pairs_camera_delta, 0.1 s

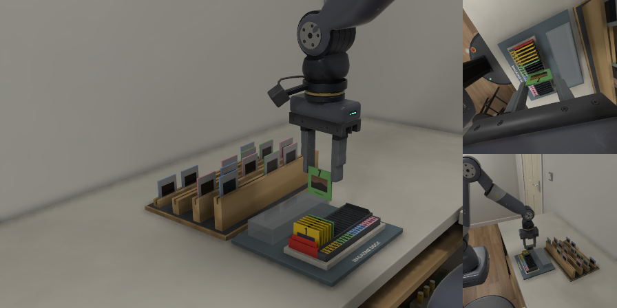R 152 25 872, 3 94 33, -65 -23 73, 50. Base. Camera 458, -3 -94 -33

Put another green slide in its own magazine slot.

position x=+4 y=+18 z=-9 rotation rx=-0.4 ry=-4.7 rz=-1.7 grip=-3 | base forward=+0 left=+0 turn_left=+0.0
